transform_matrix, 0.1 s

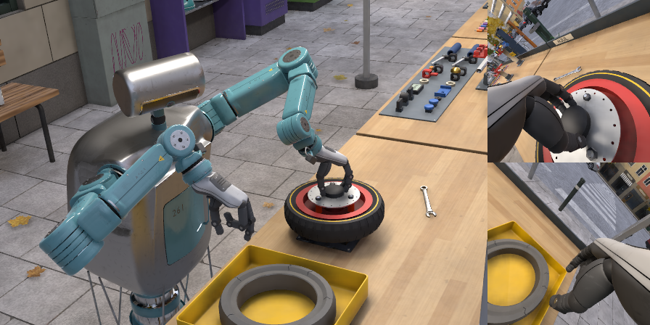R 446 -259 272, 0 0 -100, 100 -1 0, 32, tips 16 15 124, 15 79 126, 6 44 74. L 491 216 136, 1 -1 -100, -62 -79 0, 46, tips 12 -13 124, 27 -73 125, 4 -75 125. Base. Camera 1066 -1297 1020, -44 78 -44, 89 45 -8
right matrix: 0.008 1.000 0.003 0.446 1.000 -0.008 0.001 -0.259 0.001 0.003 -1.000 0.272; gripper: 0.032; thumb: 0.016 0.015 0.124; index: 0.015 0.079 0.126; middle: 0.006 0.044 0.074
left matrix: 0.787 -0.617 0.014 0.491 -0.617 -0.787 -0.005 0.216 0.014 -0.004 -1.000 0.136; gripper: 0.046; thumb: 0.012 -0.013 0.124; index: 0.027 -0.073 0.125; middle: 0.004 -0.075 0.125
base: 0.000 0.000 0.000

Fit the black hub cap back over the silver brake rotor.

right matrix: 0.008 1.000 0.002 0.448 1.000 -0.008 0.001 -0.259 0.001 0.002 -1.000 0.271; gripper: 0.031
left matrix: 0.786 -0.619 0.004 0.491 -0.619 -0.786 0.000 0.217 0.004 -0.002 -1.000 0.123; gripper: 0.031; thumb: 0.020 -0.065 0.104; index: 0.020 -0.041 0.113; middle: 0.005 -0.056 0.119
